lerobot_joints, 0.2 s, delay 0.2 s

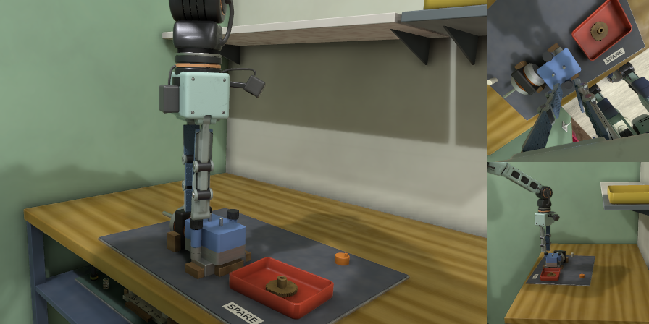R joints 14 26 44 104 -21 59 -121, 464 164 113, 0 0 -100, -35 -94 0, 27. Torso joints 301. Base. Camera 95 -313 288, 68 71 -19, 72 -69 3
{"j1.pos": 13.8, "j2.pos": 25.9, "j3.pos": 43.8, "j4.pos": 104.0, "j5.pos": -21.0, "j6.pos": 58.7, "j7.pos": -121.0, "grip.pos": 20, "t1.pos": 301.5, "forward.pos": 0.0, "left.pos": 0.0, "turn_left.pos": 0.0}

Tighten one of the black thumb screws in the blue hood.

{"j1.pos": 17.3, "j2.pos": 27.5, "j3.pos": 48.7, "j4.pos": 104.4, "j5.pos": -24.2, "j6.pos": 59.1, "j7.pos": -141.6, "grip.pos": 20, "t1.pos": 301.4, "forward.pos": 0.0, "left.pos": 0.0, "turn_left.pos": 0.0}
